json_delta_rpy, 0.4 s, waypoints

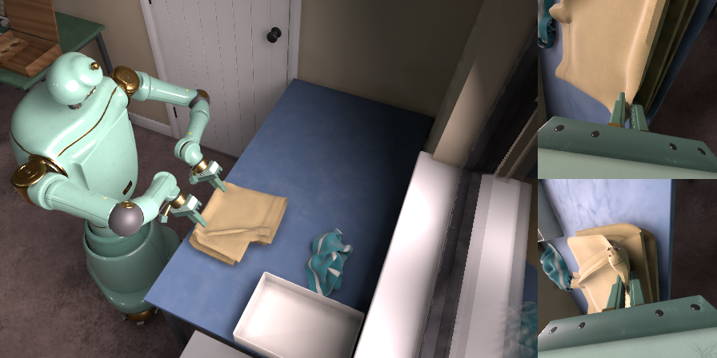R 467 -36 52, 59 -3 -81, -81 3 -59, 9. L 476 133 52, 59 -4 -81, -81 4 -59, 8. Base. Camera 961 -765 1338, -20 60 -77, 95 31 0

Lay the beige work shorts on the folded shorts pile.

{"right": {"position": {"x": -0.9, "y": -0.8, "z": -0.2}, "grip": 0.04}, "left": {"position": {"x": -1.2, "y": 0.3, "z": -0.7}, "rotation": {"roll": 0.0, "pitch": 0.2, "yaw": 0.0}, "grip": 0.06}, "base": {"forward": -0.1, "left": -0.1, "turn_left": 0.0}}
